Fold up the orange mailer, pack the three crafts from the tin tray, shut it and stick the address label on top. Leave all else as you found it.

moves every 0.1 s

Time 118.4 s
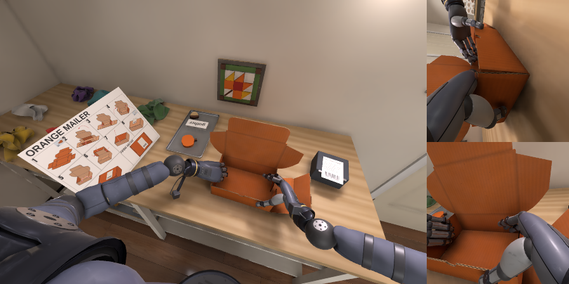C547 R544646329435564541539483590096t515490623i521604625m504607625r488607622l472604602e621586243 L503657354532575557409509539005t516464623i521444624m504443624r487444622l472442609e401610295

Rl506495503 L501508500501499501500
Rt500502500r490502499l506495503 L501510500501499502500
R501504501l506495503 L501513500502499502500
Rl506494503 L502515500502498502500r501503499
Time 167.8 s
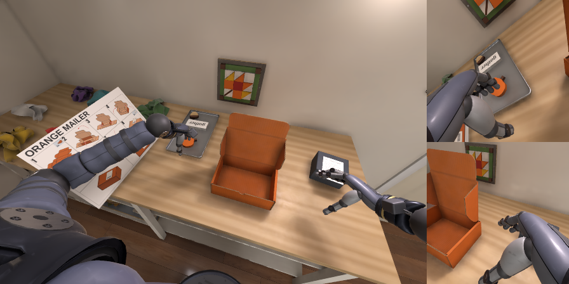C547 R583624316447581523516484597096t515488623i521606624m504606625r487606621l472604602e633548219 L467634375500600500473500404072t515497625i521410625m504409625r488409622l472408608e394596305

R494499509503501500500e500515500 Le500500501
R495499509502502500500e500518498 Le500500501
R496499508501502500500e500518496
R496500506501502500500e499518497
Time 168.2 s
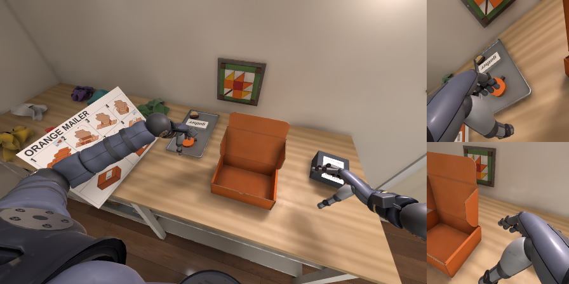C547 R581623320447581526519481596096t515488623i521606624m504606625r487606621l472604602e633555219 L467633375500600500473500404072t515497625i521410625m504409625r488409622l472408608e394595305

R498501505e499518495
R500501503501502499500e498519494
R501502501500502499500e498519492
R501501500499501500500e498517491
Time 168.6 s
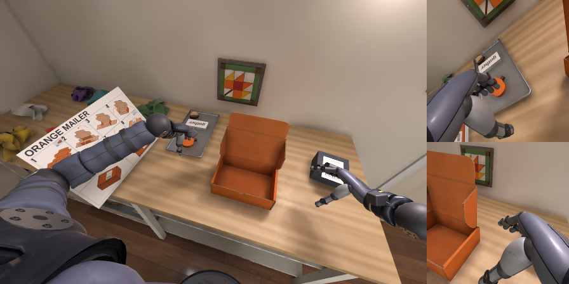C547 R581624321449581527521481596096t515488623i521606624m504606625r487606621l472604602e632563216 L467634375500600500473500404072t515497625i521410625m504409625r488409622l472408608e394595305

R502501498498500500500e497517491
R503501496498500500500e497515490
R504502495498500500500e497514489
R505501494498500500500e497512488
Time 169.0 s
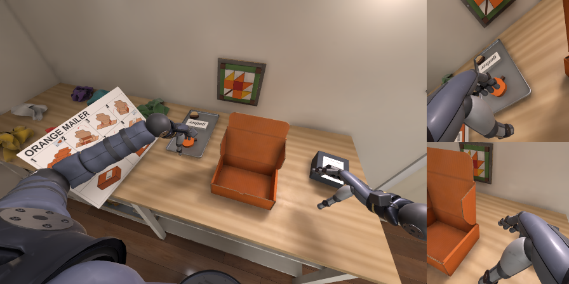C547 R582625319448582524521484597096t515488623i521606624m504606625r487606621l472604602e631570212 L467634375500600500473500404072t515497625i521410625m504409625r488409622l472408608e394595305

R505501492498499500500e496512488
R505500491498498501500e496511488
R505500491498498501500e497508489
R505500492499498500500e497506490
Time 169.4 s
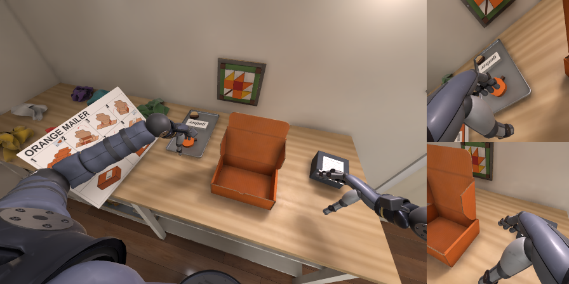C547 R584625315447582521519487597096t515488623i521606624m504606625r487606621l472604602e629574207 L467634375500600500473500404072t515497625i521410625m504409625r488409622l472408608e394595305

R504499493499498500500e497506491
R503499493499498501500e498504492
R503499493e498503493
R503499495500499500500e498502494
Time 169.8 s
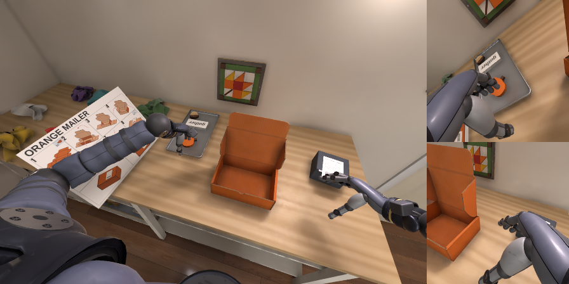C547 R586625312446582519516488598096t515488623i521606624m504606625r487606621l472604602e628576203 L467634375500600500473500404072t515497625i521410625m504409625r488409622l472408608e394595305

R501499496500499500500e498503496
R500500498500499500500e499502498
R500500499
hold
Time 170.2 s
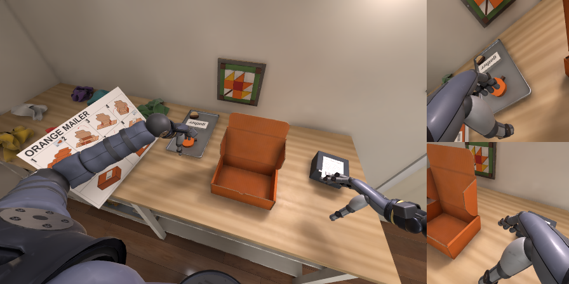C547 R586625311446582518515488598096t515488623i521606624m504606625r487606621l472604602e628577202 L467634375500600500473500404072t515497625i521410625m504409625r488409622l472408608e394595305

hold
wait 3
R500499499
R500499498
hold
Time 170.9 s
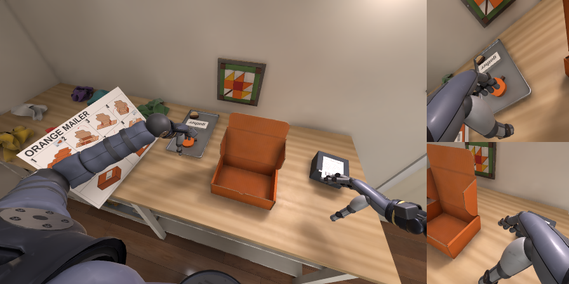C547 R586624311446582518515488598096t515488623i521606624m504606625r487606621l472604602e628576201 L467634375500600500473500404072t515497625i521410625m504409625r488409622l472408608e394595305

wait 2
R500499500
L500499500
Re501503500 Le500503502
Re501506500 Le500506503
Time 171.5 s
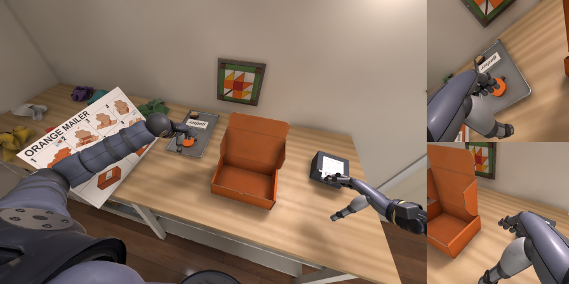C547 R586623311446582518515488598096t515488623i521606624m504606625r487606621l472604602e628576201 L467633375500600500473500404072t515497625i521410625m504409625r488409622l472408608e394595306

Re501507500 Le500508504
R500499500e502507500 Le500508504
Re502509500 L500499500e500510505
Re502510500 Le501512505
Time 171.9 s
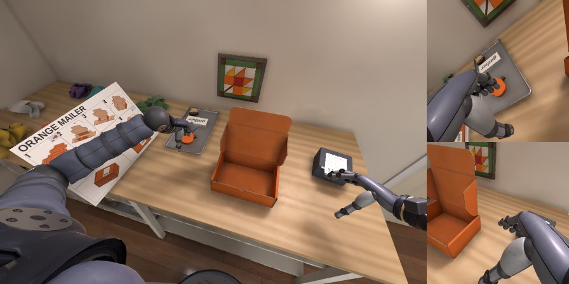C547 R586618311446582518515488598096t515488623i521606624m504606625r487606621l472604602e629574201 L467628375500600500473500404072t515497625i521410625m504409625r488409622l472408608e394594307

Re501512500 Le501513505
Re501513500 Le501513506
R500499500e502514500 Le501514506
Re502515500 Le502515507
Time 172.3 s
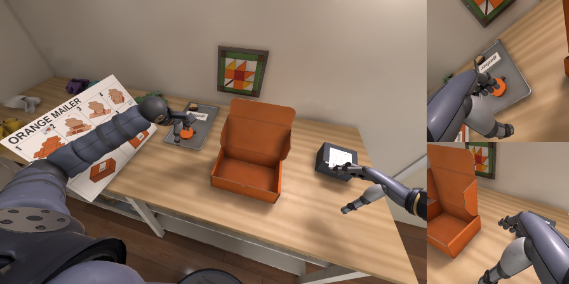C547 R586609311446582518515488598096t515488623i521606624m504606625r487606621l472604602e629570200 L467618375500600500473500404072t515497625i521410625m504409625r488409622l472408608e394590309

Re501515501 Le503515507
Re501515501 Le503515507
Re501516501 Le503515507
R500500500e501516501 Le503514507
